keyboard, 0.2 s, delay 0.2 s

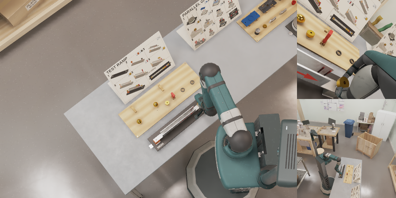R 137 2287 728, 2 100 1, -37 0 93, 13, tips 15 27 124, 15 64 125, 7 45 62. Base. Camera 2363, -7 95 32, 100 8 0

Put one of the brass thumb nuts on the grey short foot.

> f4 x13 index 0 -1 0
